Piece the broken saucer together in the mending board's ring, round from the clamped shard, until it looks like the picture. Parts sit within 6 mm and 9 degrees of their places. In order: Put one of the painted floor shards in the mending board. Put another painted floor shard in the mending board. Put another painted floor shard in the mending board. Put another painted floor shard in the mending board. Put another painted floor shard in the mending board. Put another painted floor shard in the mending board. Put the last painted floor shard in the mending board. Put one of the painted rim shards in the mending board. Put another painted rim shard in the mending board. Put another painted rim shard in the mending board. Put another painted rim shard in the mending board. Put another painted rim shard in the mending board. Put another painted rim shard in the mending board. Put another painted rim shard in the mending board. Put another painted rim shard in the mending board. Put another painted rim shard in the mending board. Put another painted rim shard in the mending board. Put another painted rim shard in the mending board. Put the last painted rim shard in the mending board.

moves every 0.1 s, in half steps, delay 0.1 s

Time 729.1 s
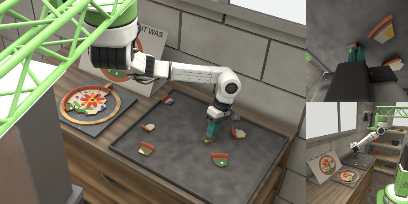C539 R556776534477595481573530561007e487708551

R500500500e496540460
Re498536458
R500494498e500524470
R500484498e498508488
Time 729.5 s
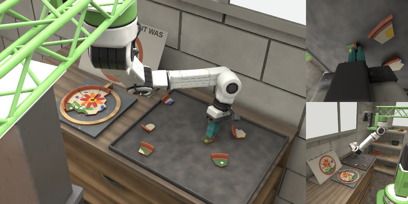C539 R556776534477595481573530561007e486716543

R496464503500502500500
R491440509500506500500
R473432526500518500500
R448440546498536502500e466468543
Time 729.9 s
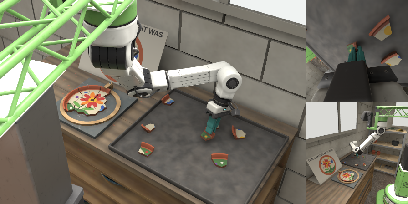C539 R555768535477596482575529560007e485716543

R420458566498554502500e441458555
R402476578500566502500e420456551
R392488580500572500500e405454543
R389492574498574502500e396450537
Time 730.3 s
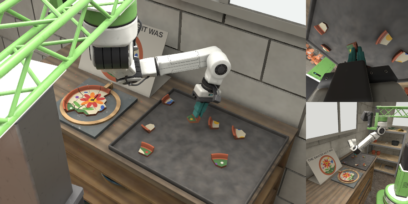C539 R539759548472596491591529529007e473709552

R386492566498576502500e391444529
R385494560500576502500e384438520
R384494552500574500500e378432509
R385496544500574500500e374426497
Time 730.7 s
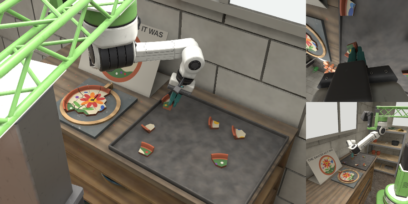C539 R515757562471596508592530476007e449697559

R382496537500574502500e373420483
R381496531500574502500e375414469
R380498523498574500500e377406454
R379500515498574500500e381402440
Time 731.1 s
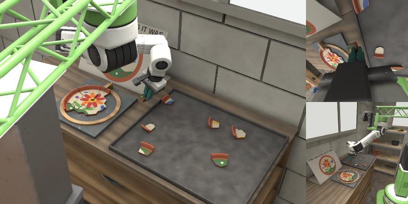C539 R490757571480595523565530431007e421680555

R380500507500574500500e388406423
R381502500500572500500e390436390
R384502496500568500500e401466366
R394502490500564500500e423460379
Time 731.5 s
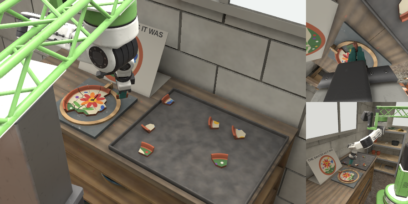C539 R464757573494595529519530407007e396661538

R399504486500560500500e447440408
R409506484500554500500e464438432
R417504481500550500500e478436455
R423504480500546500500
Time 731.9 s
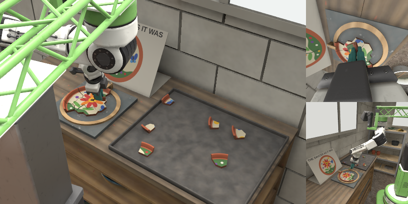C539 R444758570506596529482530406007e384651517

R429504482500542500500e493450477
R439502482500536500500e492468473
R443502482500532500500e488490459
R445504483502532500500e483518436
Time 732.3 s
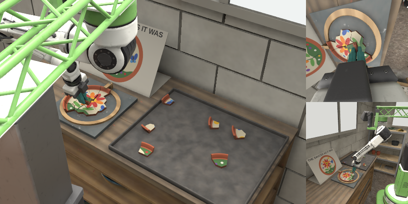C539 R426759566515596525450529418007e382640511

R445510479502532500500e479548410
R446520477500532498500e484574399
R453526478500530498500e494582414
R472526486502518500500e501560449
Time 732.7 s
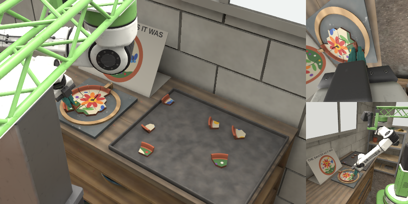C539 R414762562521595521433530432007e378649494

R489520495e503536477
R498510500500502502500
hold
hold
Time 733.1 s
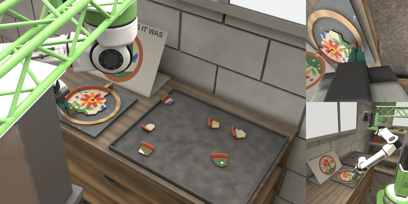C539 R410766560523595520428530438007e379658487

hold
R502500500498500500500
R502504502495500505500e500498518
R503508504493500509500e502500528
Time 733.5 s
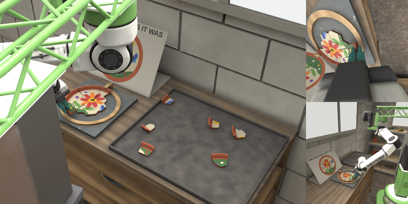C539 R410766560522596519427529438007e379657488

R503508506491502511500e502500532
R503506504489502512500e502500530
R503506506489500512500
R503508504493500509500e503506520
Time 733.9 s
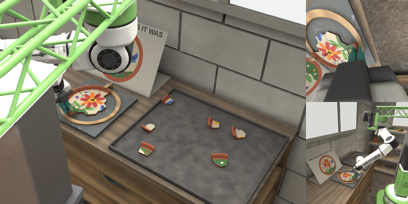C539 R411768561515598512425519437007e379658494

R500510502e502516502
R500510502e503524494
R501508506e503522494
R501508506500500498500e503522490
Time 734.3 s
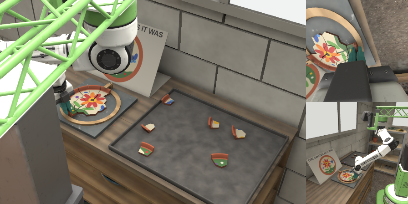C539 R411770562512599510424515436007e380660496

R501506504505500493500e504534467
R500506500511500488500
R497506496512500486500
R498506498512500486500
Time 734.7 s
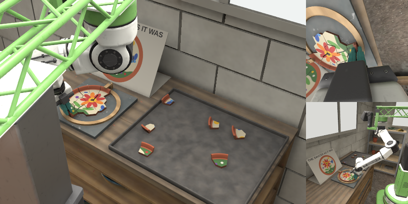C539 R411772562518597514426523437007e380667490

R498506500509500491500
R500506500
hold
R500500500500500500500
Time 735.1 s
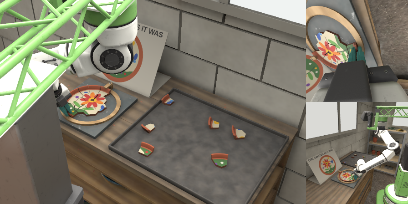C539 R411773562523595519427530439007e382672484

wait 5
R500500498
hold
R498498498
hold
hold
R500500498500500502510
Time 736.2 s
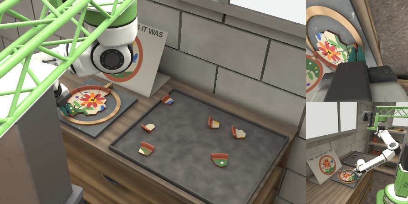C539 R411773562523595520427530438007e382672483

R500500498500500502508
hold
hold
hold
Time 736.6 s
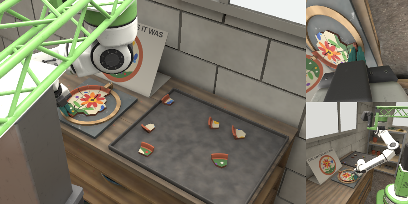C539 R411773562523595520427530438007e381671483

hold
hold
hold
R498490498
R497478496500500500507
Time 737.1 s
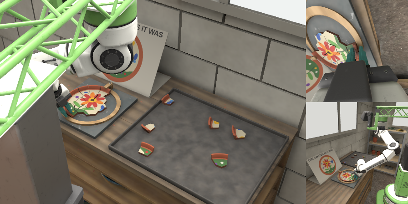C539 R411773562523595520427530438015e381671483

R501460494498498500500
R511450492
R544458494496492503500
R580474497493488507500
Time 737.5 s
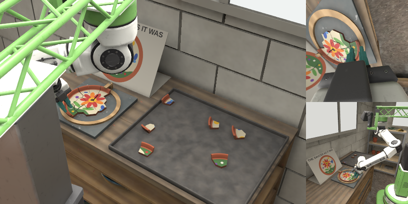C539 R412764561522596519428529437021e380666482

R611484499491484509500
R623488497491482509500
R628492492489480508500
R628494490489480508500
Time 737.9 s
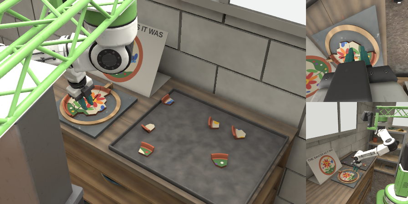C539 R436761560513598515435520427022e380663494

R625494487489480510500
R625494483489480508500
R624496479489480508500
R622498475489480508500
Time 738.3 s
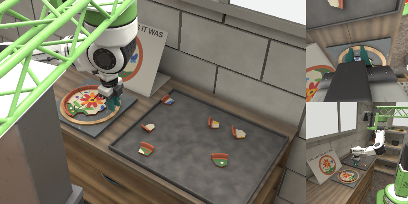C539 R460760557507599510444512418022e387674514

R621498471487480508500e587578587
R621498467487480506500
R620500463487482506500
R618502460489482506500
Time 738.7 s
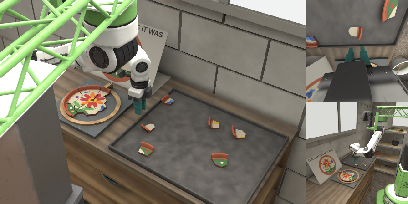C539 R490759550500600500458500409022e406690533

R615502456489480506500
R615502454488480504500
R614504450486482504500
R614504446486482502500e617534530
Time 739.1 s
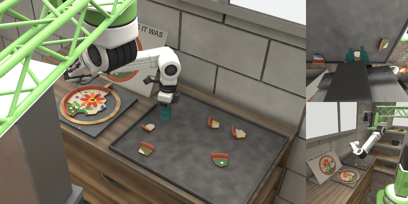C539 R515760541497599490471490405022e430704544

R613506440488480502500e612524525
R611506438488480502500
R608508435488482502500
R606508433488482500500
